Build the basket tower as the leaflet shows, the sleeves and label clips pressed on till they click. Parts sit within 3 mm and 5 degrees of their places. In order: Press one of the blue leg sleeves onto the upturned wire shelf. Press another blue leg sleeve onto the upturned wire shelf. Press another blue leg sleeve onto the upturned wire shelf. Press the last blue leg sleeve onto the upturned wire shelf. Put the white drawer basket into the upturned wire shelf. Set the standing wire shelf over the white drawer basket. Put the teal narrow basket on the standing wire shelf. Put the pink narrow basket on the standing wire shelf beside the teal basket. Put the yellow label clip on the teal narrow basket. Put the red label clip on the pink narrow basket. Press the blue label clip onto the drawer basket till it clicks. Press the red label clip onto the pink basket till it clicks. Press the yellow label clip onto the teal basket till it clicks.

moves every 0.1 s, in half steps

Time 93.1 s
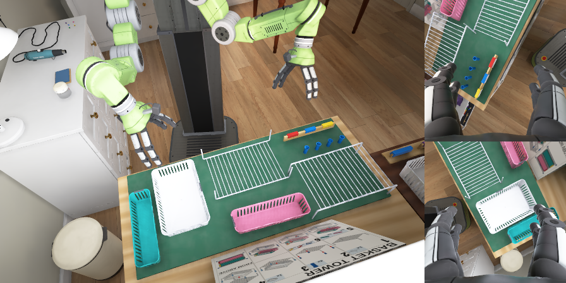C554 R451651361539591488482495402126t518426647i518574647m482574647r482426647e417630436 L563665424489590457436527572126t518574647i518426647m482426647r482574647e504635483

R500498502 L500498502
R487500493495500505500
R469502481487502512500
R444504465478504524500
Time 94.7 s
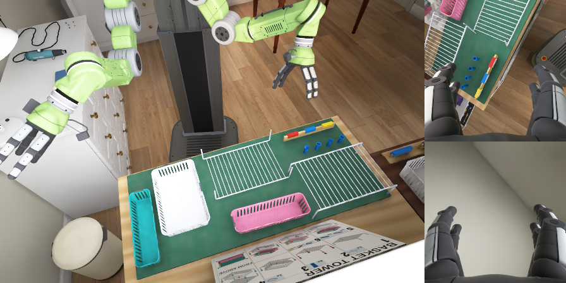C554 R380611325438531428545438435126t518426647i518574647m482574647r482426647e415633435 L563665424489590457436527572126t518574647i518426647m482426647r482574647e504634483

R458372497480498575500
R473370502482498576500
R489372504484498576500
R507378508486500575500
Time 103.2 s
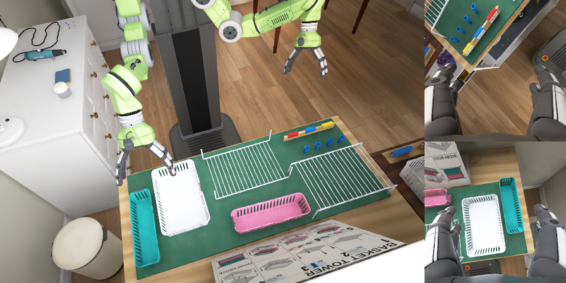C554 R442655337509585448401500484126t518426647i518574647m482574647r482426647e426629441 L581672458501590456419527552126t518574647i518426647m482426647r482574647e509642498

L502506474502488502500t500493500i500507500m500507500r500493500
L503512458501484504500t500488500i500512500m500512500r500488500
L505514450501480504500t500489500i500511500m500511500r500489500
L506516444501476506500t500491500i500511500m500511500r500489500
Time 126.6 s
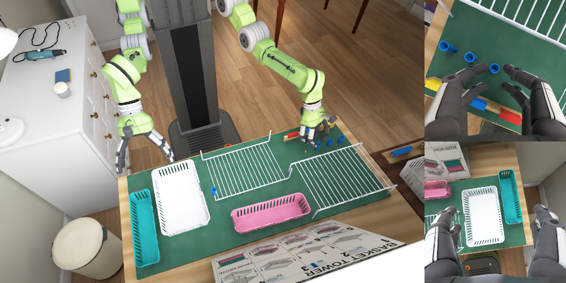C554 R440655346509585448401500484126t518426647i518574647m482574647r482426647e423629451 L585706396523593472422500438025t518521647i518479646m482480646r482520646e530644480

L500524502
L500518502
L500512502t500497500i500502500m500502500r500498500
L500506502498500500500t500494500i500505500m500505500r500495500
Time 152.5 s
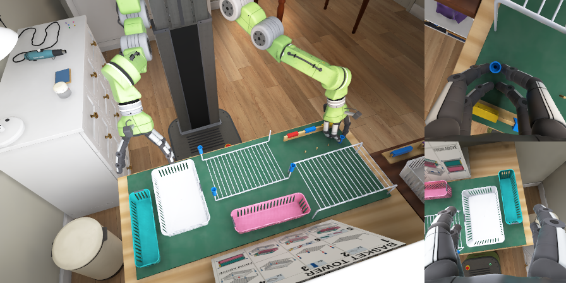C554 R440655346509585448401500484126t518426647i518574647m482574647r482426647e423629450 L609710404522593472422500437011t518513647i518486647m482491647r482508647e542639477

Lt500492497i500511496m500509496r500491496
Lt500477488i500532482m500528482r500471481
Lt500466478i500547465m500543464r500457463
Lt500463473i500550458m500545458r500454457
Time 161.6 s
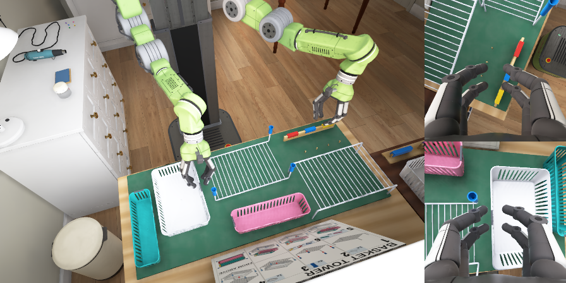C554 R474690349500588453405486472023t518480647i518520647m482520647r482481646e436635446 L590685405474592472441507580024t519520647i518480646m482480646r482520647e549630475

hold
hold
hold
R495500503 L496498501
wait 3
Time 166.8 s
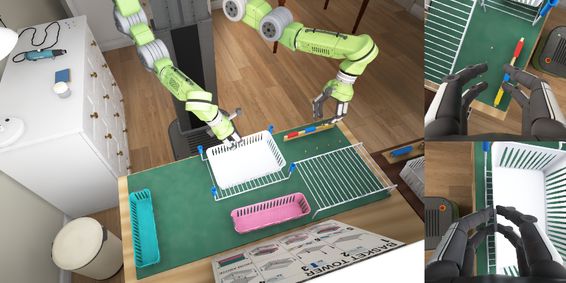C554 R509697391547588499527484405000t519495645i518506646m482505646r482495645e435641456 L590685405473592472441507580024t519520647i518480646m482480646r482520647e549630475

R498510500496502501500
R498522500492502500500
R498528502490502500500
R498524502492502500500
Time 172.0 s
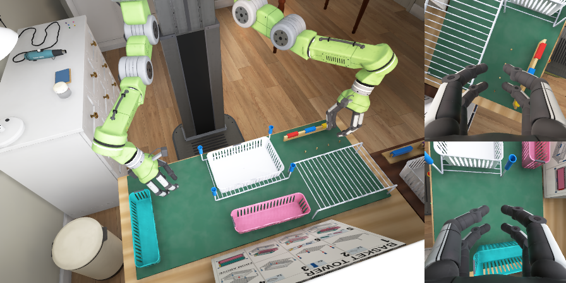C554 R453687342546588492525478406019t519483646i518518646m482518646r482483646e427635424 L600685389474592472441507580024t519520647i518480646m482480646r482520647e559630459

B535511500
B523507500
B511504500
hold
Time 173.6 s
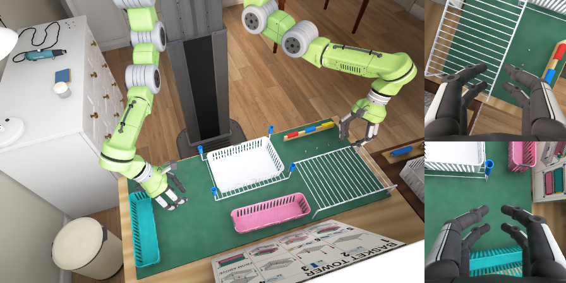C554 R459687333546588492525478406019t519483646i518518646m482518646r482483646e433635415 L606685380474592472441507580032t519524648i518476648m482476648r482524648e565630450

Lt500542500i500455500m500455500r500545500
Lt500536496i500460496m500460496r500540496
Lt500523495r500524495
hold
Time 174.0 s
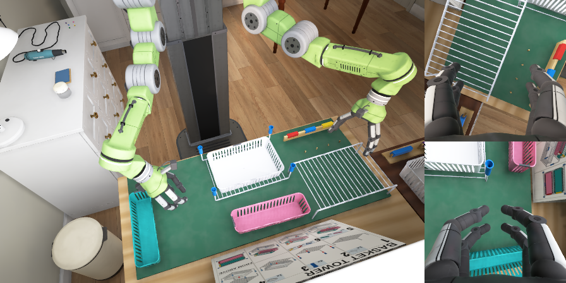C554 R459686333547588492525478406019t519483646i518518646m482518646r482483646e433635415 L606685380474592472441507580124t519570648i518429648m482429648r482571648e565630450

Lm500497499
hold
hold
L497498497499508496500t500496500i500502500m500501500r500499500
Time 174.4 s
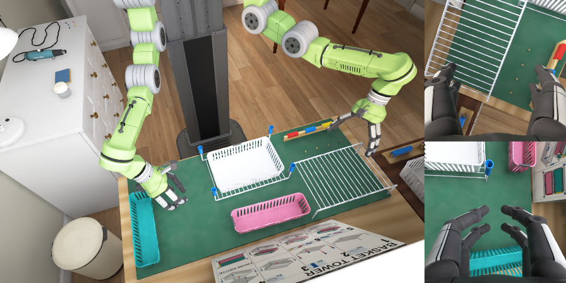C554 R459687333546588492525478406019t519483646i518518646m482518646r482483646e433635415 L606685380474592472441507580126t519574646i518426647m482426647r482574647e565630450

L493500492497516493500t500489500i500507500m500507500r500493500
L490500488496526489500t500487500i500512500m500512500r500488500
L489502483497534485500t500489500i500511500m500511500r500489500
L490500481498540483500t500493500i500511499m500511499r500489499
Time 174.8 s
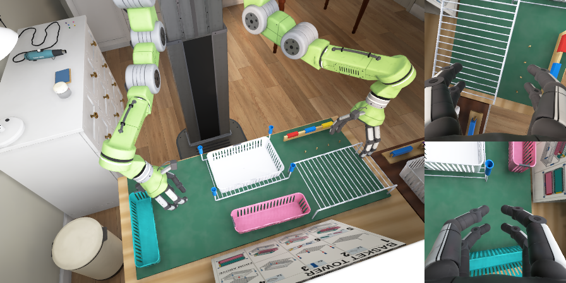C554 R459686333546588492525478406019t519483646i518518646m482518646r482483646e433635415 L605685378476594475456513589107t519561646i518438647m482438647r482562647e565631448

L488500479496542483500t500495500i500511500m500511500r500489500
L488500479496544483500t500496500i500511500m500511500r500489500
L486502479498544483500t500495500i500512499m500512500r500488500
L486500479498544483500t500494500i500512495m500511496r500489496
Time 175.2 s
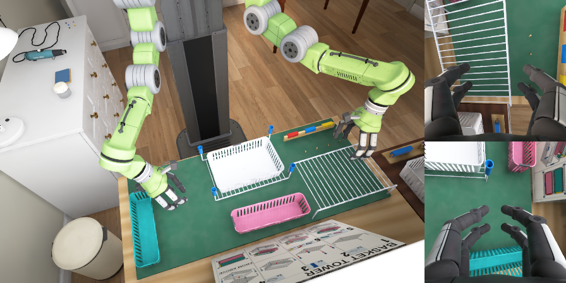C554 R459686333546588492525478406019t519483646i518518646m482518646r482483646e433635415 L603686373480596480488518598087t519554647i518451646m482451647r482549647e564631444

L486500479499546485500t500492500i500512490m500512491r500488491
L488500479499546485500t500491499i500513485m500513485r500487485
L488500479499546485500t500491496i500512489m500511488r500488488
L486502479499544485500t500491492i500511494m500510493r500490493
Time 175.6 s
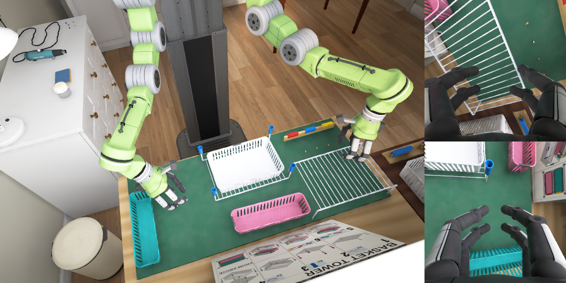C554 R459687333546588492525478406019t519483646i518518646m482518646r482483646e433635415 L600686369485598485523518596058t519543645i518469632m482468633r482532633e563631439

L486500479501544486500t500491489i500510498m500510497r500490497
L486500479501546488500t500488488i500511499m500510499r500489499
L488500479501546488500t500490492i500505500m500505500r500495500
L488502479503546488500t500492496i500505500m500505500r500495500
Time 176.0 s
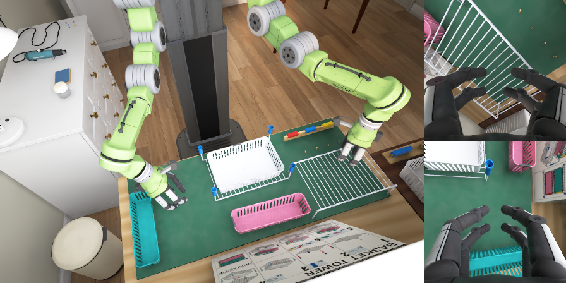C554 R459686333547588492525478406019t519483646i518518646m482518646r482483646e433635415 L598687364490599490554514583033t519529632i518480630m482478631r482521631e562630435

L488502479503546488500t500495499m500504500r500497500
L487500477502546490500t500495500r500497500
L488500479504546491500t500492500
L488500479504546491500t500494500
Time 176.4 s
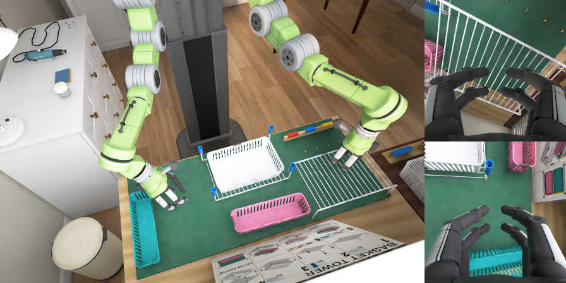C554 R459687333546588492525478406019t519483646i518518646m482518646r482483646e433635415 L596688359494600495579507560023t519522631i518482631m482482631r482518631e560629429

L488500481504544491500t500499500i500501500m500501500r500499500
L487500483504540493500t500498499i500505498m500506498r500494498
L491500486503534495500t500498500i500500501m500501500r500499500
L492500490503524497500i500499500m500499500r500501500
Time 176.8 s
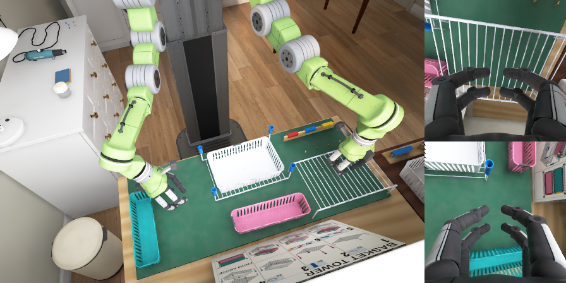C554 R459687333547588492525478406019t519483646i518518646m482518646r482483646e433635415 L594688355499600499594502535017t519518630i518485630m482485630r482515630e559627425

L495500495503516497500
hold
hold
L500498502
hold
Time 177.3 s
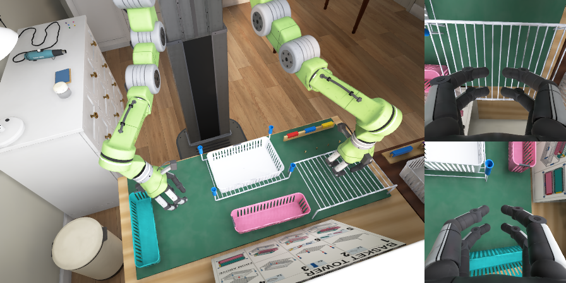C554 R459686333547588492525478406019t519483646i518518646m482518646r482483646e433635415 L593688354500600500596500528018t519517631i518483630m482483630r482517630e559626423

L500500502
L502518500
L504538501498500500500
L504548501
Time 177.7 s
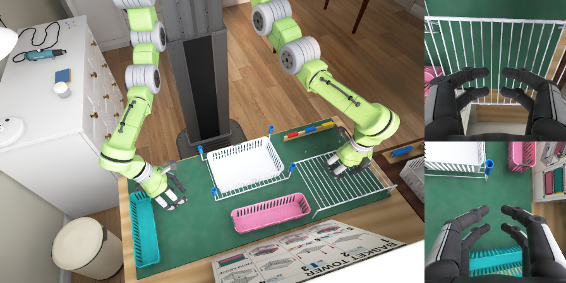C554 R459687333547588492525478406019t519483646i518518646m482518646r482483646e433635415 L594694354500600500596500528018t519517631i518483630m482483630r482517630e559627423

L502544502
L500534502
L497522503
L498508502
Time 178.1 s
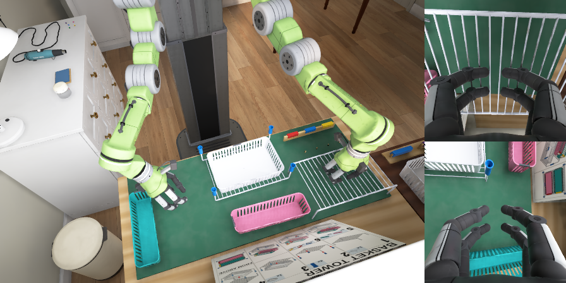C554 R459686333547588492525478406019t519483646i518518646m482518646r482483646e433635415 L594699353500600500596500528017t519517630i518483630m482483630r482517630e559628423

L497508503
Lt500501501i500499501r500501501
Lm500499501
Lt500496501i500504501m500504501r500496501
hold
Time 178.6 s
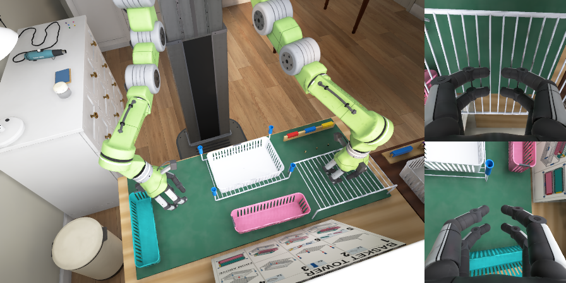C554 R459687333547588492525478406019t519483646i518518646m482518646r482483646e433635415 L594699353501600499596500528013t519515630i518485630m482485630r482515630e559628422

Lt500496501i500504501m500505501r500496501
Lt500501500i500499500m500499500r500495500
Lt500497497i500507496m500507496r500493496
Lt500498498i500506497m500506497r500494497
hold
Lt500497499m500507497r500493497
Lt500496498i500507497r500492496
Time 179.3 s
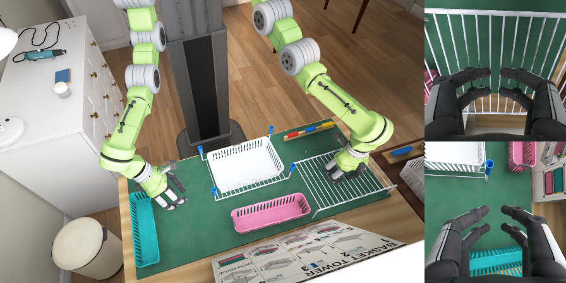C554 R459686333547588492525478406019t519483646i518518646m482518646r482483646e433635415 L594699353500600499596500528013t519514630i518485630m482485630r482514631e559628423

Li500508497m500508496
Lt500495497i500509496m500509495r500491495
L502504511
L506496520t500494497i500510495m500511495r500489494
L509480523i500511495m500512494r500488494
L507454516t500493496i500512493r500487493
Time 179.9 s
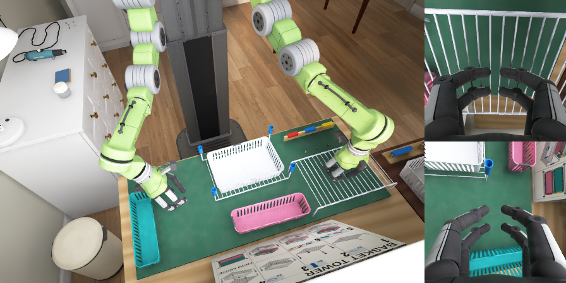C554 R459687332547588492525478406019t519483646i518518646m482518646r482483646e433635415 L595699356500600500596500528012t519514630i518485630m482485631r482514631e559630425

L503424507i500513493m500513493e502488500
L497404503t500492495i500514492m500514492r500486492e504480493
L483396504t500491495r500485491
L457402509t500491494i500515491m500515491r500484490
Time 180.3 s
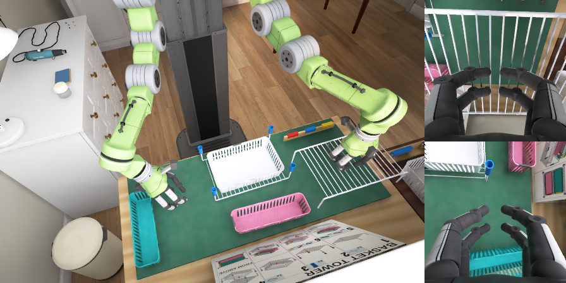C554 R459686333547588492525478406019t519483646i518518646m482518646r482483646e433634415 L595681356500600499596500528012t519514630i518485631m482486631r482514631e559627426

L427426515t500490494i500516491m500516491r500483490
L404454520502500502500i500517490m500517490
L391478522t500489493m500518489r500482489
L387492523i500518488r500481488
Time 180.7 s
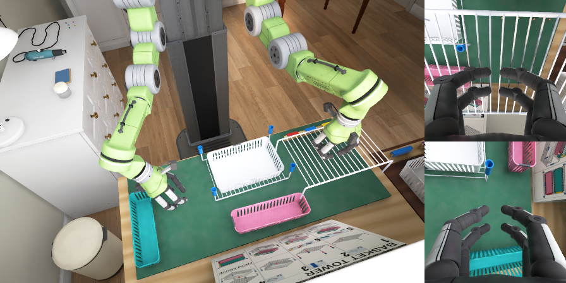C554 R459686333547588492525478406019t519483646i518518646m482518646r482483646e433634415 L577671360500600499596500528012t519514630i518485631m482486631r482514631e550627431

L387496523t500488492i500519488m500519488r500480487
L384498524
L384498524i500520487m500520487r500479487
L385498522
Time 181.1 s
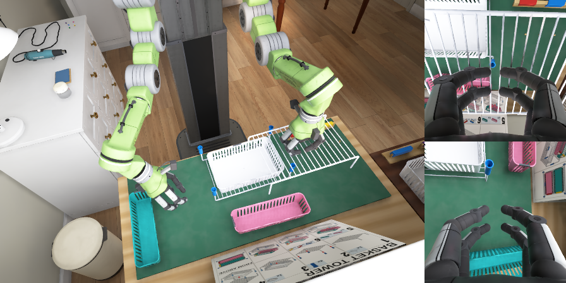C554 R459687333547588492525478406019t519483646i518518646m482518646r482483646e433634415 L554671364500600499596500528012t519514630i518485631m482486631r482514631e539629438

L385498522
L387498523
L386498525
L386498525
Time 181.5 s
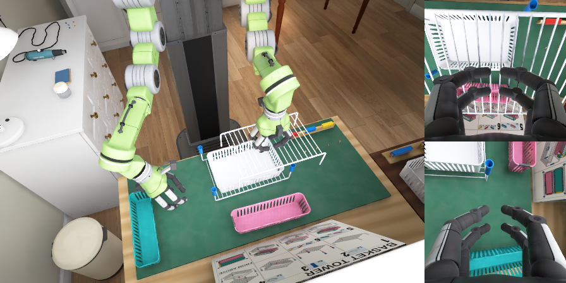C554 R459687333547588492525478406019t519483646i518518646m482518646r482483646e433634415 L530671369500600499596500528012t519514630i518485631m482486631r482514631e530629444

L399506521
Re500498498 L425520517e476516507
L455524511
L481512504
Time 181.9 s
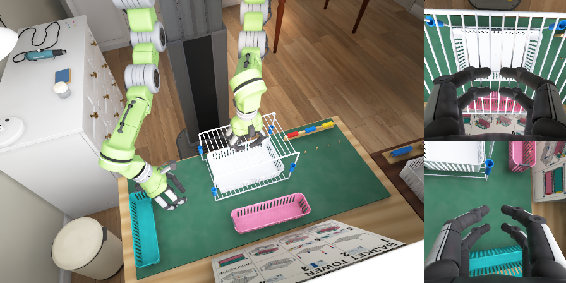C554 R459687333547588492525478406019t519483646i518518646m482518646r482483646e433634415 L514674372500600500596500528012t519514630i518485631m482486631r482514631e524632446

L496500501
hold
hold
hold
hold
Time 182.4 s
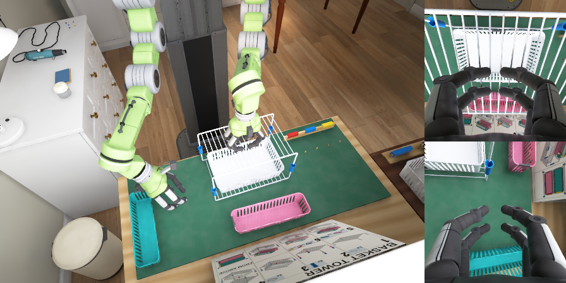C554 R459687333547588492525478406019t519483646i518518646m482518646r482483646e433634415 L513674372499600500596501528012t519514630i518485631m482486631r482514631e524632446

L503498503
hold
L503498503
hold
hold
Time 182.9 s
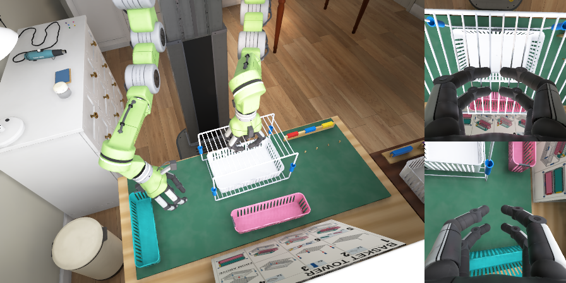C554 R459687333547588492525478406019t519483646i518518646m482518646r482483646e433634415 L514675372499600500596501528012t519514630i518485631m482486631r482514631e525632446

L498500502
L498504502498500498500
L498512502
L500520502
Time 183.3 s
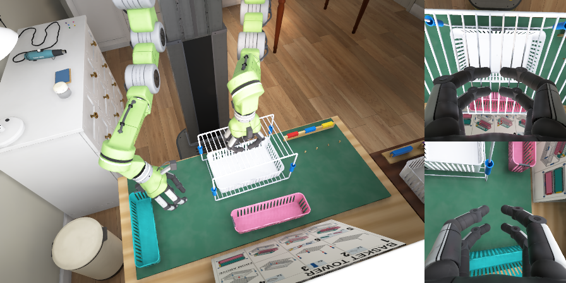C554 R459687333547588492525478406019t519483646i518518646m482518646r482483646e433634415 L513676372500600499596500528012t519514630i518485631m482486631r482514631e524633446

L502524502
L502522502
L502514502
hold
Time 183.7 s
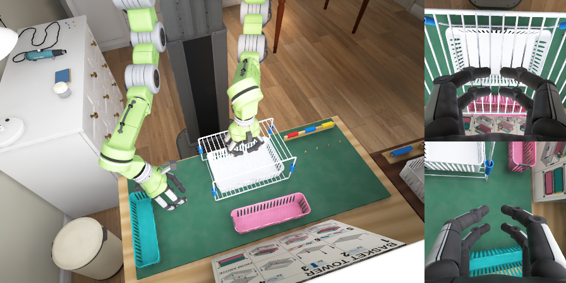C554 R459687333547588492525478406019t519483646i518518646m482518646r482483646e433634415 L513680372501600499596500528012t519514630i518485631m482486631r482514631e524635447

hold
Lt499490494i500516491m501516491r501484491
Lt500497498i500506497m500506497r500494497
Lt500501500i500499500m500499500r500501500
L502500502t500502500
Lt500503500i500498500m500498500r500502500
Li500497500m500497500r500503500
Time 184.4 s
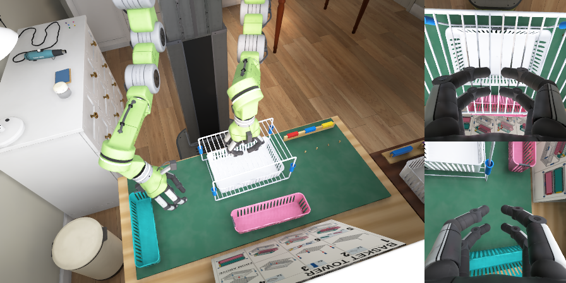C554 R459687333547588492525478406019t519483646i518518646m482518646r482483646e433634415 L513680372501600499596500528015t519516630i518485630m482485631r482515631e524635447

R500498502500502500500t500497500i500502500m500502500r500497500 L502494502
R494498499505514505500 L503470503t500502500i500497500m500497500r500503500
R487496493510530508500i500502500 L513444505t500501500i500499500m500499500
R480496490514544511500 L549448509r500501500
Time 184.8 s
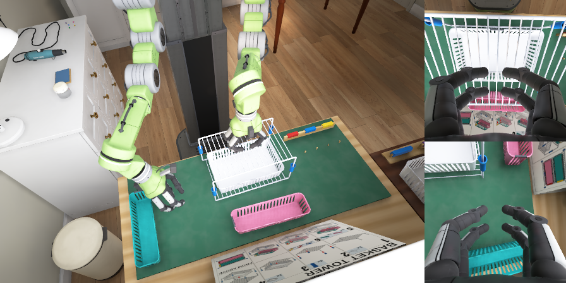C554 R457686331542590490512484402023t519480646i518519646m482519646r482480646e434633415 L515673372501600499596500528020t519518630i518482630m482482631r482518631e525632447

R474498488514554513500 L585472512
R474498486514560513500 L608488513r500499500
R474498486512562513500 L612492514
R473496484510560512500e504496499 L614494514e534490505
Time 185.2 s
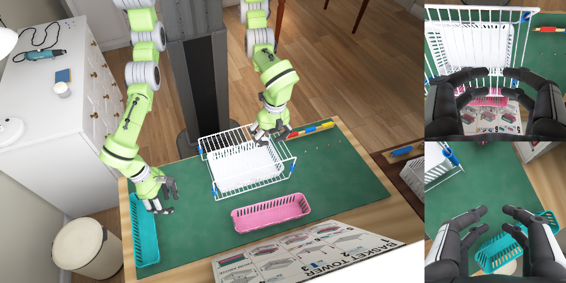C554 R451687328528595484471493405024t519480646i518520646m482520646r482480646e434632415 L537671374500600499596500528020t519518630i518482630m482482631r482517631e531630449

R471498483508562512500e507498497 L612492514e534488503
R470500485504562511500 L609492515e536492495
R472502486502562509500 L607494515e537498492
R474502486500562508500 L610494513
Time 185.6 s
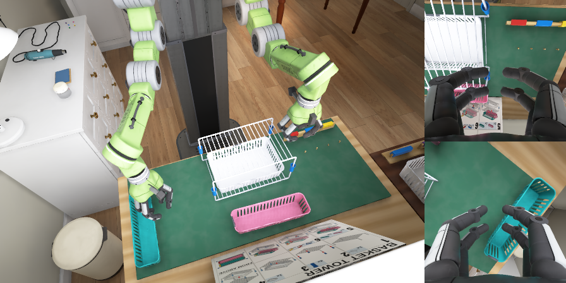C554 R444687324513597478433493426024t519480646i518520646m482520646r482480646e435631415 L560669377500600499596500528020t519518630i518482630m482482631r482517631e538629449

R474504486498562508500 L610494513
R474508486496562507500 L609492515
R474508486493560505500 L603492514
R480508490493548505500 L583494512
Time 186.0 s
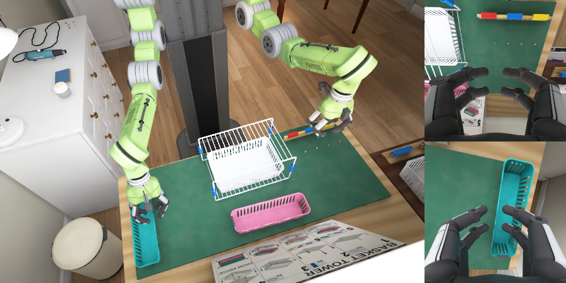C554 R439689321499596473409488461024t519480646i518520646m482520646r482480646e436631415 L582668379500600499596500528020t519518630i518482630m482482631r482517631e547628446

R485506495493536503500 L559496509
R492502498496520501500 L529496506
R496500501
hold
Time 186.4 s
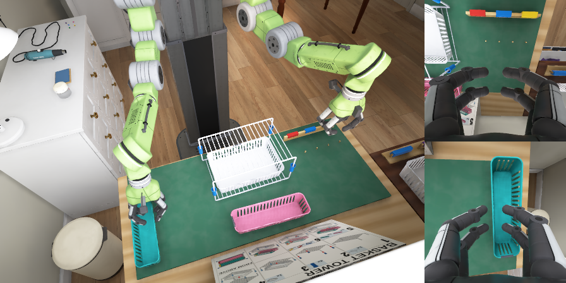C554 R437689320494596471405486473024t519480646i518520646m482520646r482480646e437632415 L588668380500600499596500528020t519518630i518482630m482482631r482517631e551627445

L498498502
hold
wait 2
L498500500
hold
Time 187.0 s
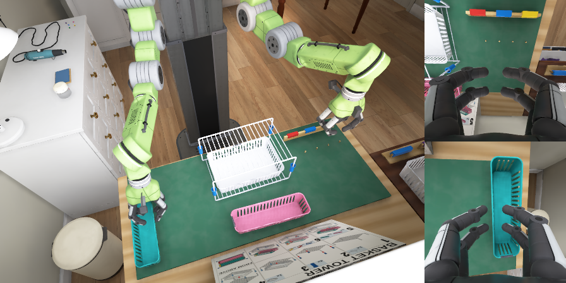C554 R437689320494596471405486473024t519480646i518520646m482520646r482480646e437632415 L588668380500600499596500528020t519518630i518482630m482482631r482517631e551627445

hold
hold
R498524502
R494550501
R496562501
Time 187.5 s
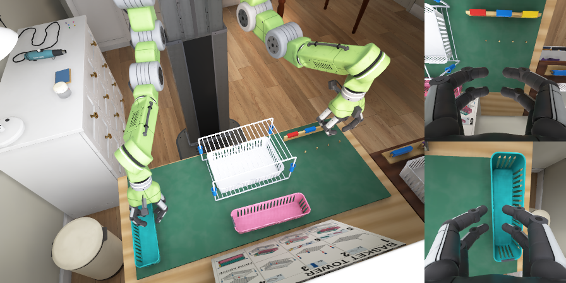C554 R437695320494596472405486473024t519480646i518520646m482520646r482480646e437633415 L588668380500600499596500528020t519518630i518482630m482482631r482517631e551627445

R498554500t500502500i500497500m500498500r500502500
R500542502t500504500i500495500m500496500r500504500
R499528504t500504500m500496500
R500512502t500504500i500495500m500496500r500504500
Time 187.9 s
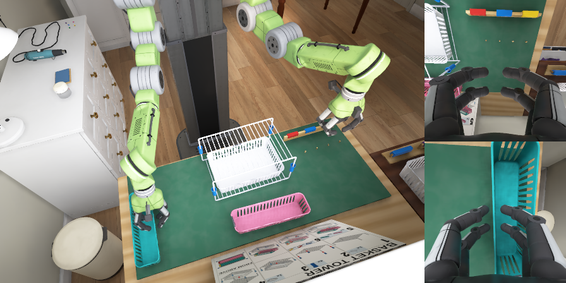C554 R436704320494596472405486473017t519483646i518516647m482517646r482483646e437636414 L588668380501600499596500528020t519518630i518482630m482482631r482517631e551627445

Rt500504500i500495500m500496500r500504500
Rt500504500i500495500m500496500r500504500
Rt500504500i500495500m500495500r500504500
Rt500504500i500495500m500495500r500504500
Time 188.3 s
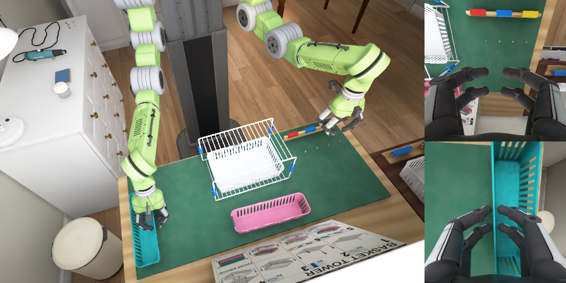C554 R436705320494596471405486473006t519488646i518511647m482512646r482487646e437636414 L588668380500600499596500528020t519518630i518482630m482482631r482517631e551627445

Rt500504500i500495500m500495500r500504500
Rt500504500i500495500m500495500r500504500
Rt500504500m500495500r500504500
Rt500499500i500499499r500504500
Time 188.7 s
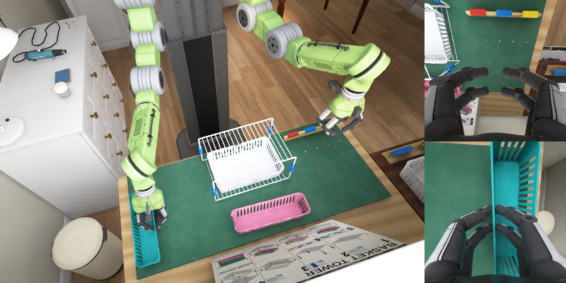C554 R436704320494596471405486473000t519492647i518507647m482507647r482492647e437636414 L588668380500600499596500528020t519518630i518482630m482482631r482517631e551627445

Rt500501500i500497499m500498500r500501500
R500498502t500511495i500483492m500485492r500514493
R500488502500500502500t500521489i500471483m500472483r500527484
R500476502499500504500t499526483i500464474m500465474r500535475
R502464502t500525484m500466476r500534476
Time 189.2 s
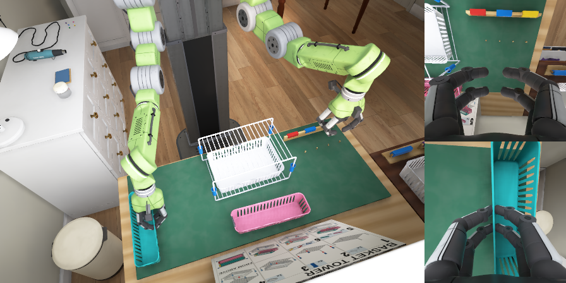C554 R436702319493595471405485473000t518494646i518505646m482504646r482494645e437636415 L588668380501600499596500528020t519518630i518482630m482482631r482517631e551627445

R505456507500496502500r500534477
R521438517500484500500i500465475
R537424526500470500500
R550414535500458500500
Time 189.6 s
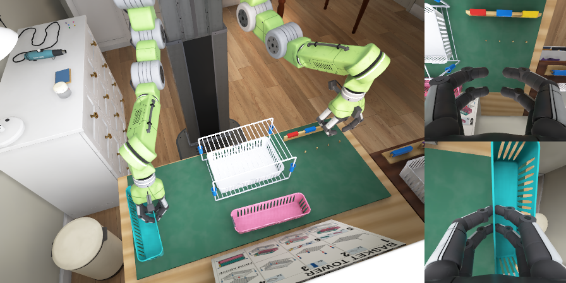C554 R440691322496595470408484463000t519494646i518505646m482504646r482494645e438633418 L588668380500600499596500528020t519518630i518482630m482482631r482517631e551627445

R555410538502454500500
R557408541502454500500
R559412539502452500500
R564420544502450500500e510488512
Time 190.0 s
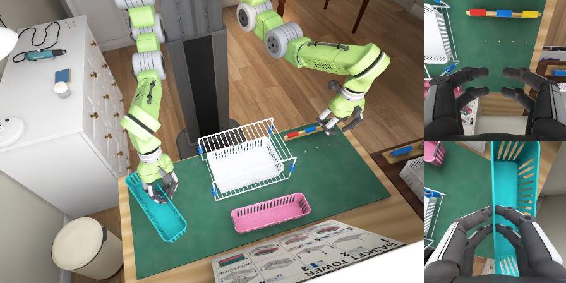C554 R452672330505595470425483435000t519494646i518505646m482504646r482494645e439628424 L588668380500600499596500528020t519518630i518482630m482482631r482517631e551627445

R573430549502450498500
R580448554502450498500
R587462560502450498500
R593480563502450500500
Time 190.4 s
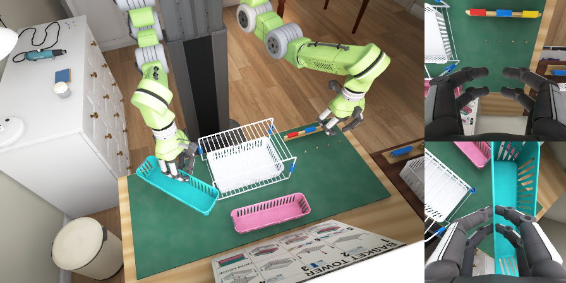C554 R469661341515595474453484413000t519494646i518505646m482504646r482494645e442626428 L588668380500600499596500528020t519518630i518482630m482482631r482517631e551627445

R595492563500452500500
R595498563500452498500
R593500563502452498500
R595500563502452498500
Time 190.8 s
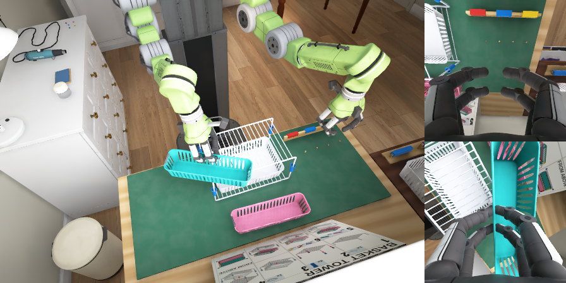C554 R489660354522596480484484403000t519494646i518505646m482504646r482494645e445626432 L588668380500600499596500528020t519518630i518482630m482482631r482517631e551628445

R595500563502454498500
R593500563502454498500
R589502562500456498500
R569514550500464498500
